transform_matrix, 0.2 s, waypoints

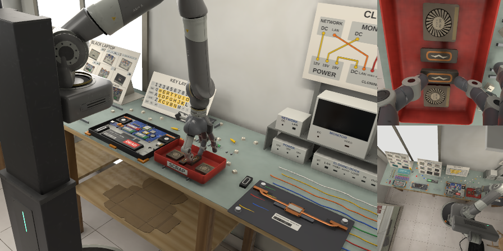R 420 -243 58, 0 0 -100, 100 -4 0, 43, tips 0 -33 176, 30 97 176, 0 34 178, -30 95 176. Base. Camera -566 -876 768, 74 50 -45, 59 -81 6
matrix: 0.036 0.999 -0.003 0.420 0.999 -0.036 0.002 -0.243 0.002 -0.004 -1.000 0.058; gripper: 0.043; thumb: 0.000 -0.033 0.176; index: 0.030 0.097 0.176; middle: 0.000 0.034 0.178; ring: -0.030 0.095 0.176
base: 0.000 0.000 0.000

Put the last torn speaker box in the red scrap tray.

matrix: 0.036 0.999 -0.001 0.420 0.999 -0.036 0.000 -0.244 0.000 -0.001 -1.000 0.045; gripper: 0.029; thumb: 0.000 0.002 0.161; middle: 0.000 -0.018 0.153; ring: -0.030 0.095 0.177
